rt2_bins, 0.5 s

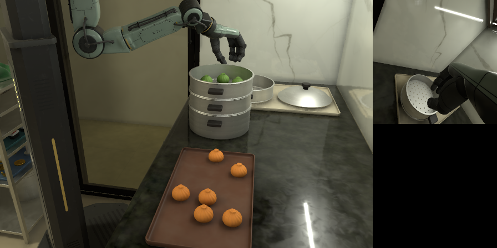R 547 -116 985, 28 -1 -96, 96 6 28, 22, tips 20 36 148, 27 77 149, 5 77 150, -16 80 145. Base. Camera -247 -1131 1336, 46 77 -44, 86 -52 0

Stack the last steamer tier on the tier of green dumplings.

0 134 138 78 133 123 117 199 128 128 128 128 128 128 128 128 128 128 128 128 128 128 128
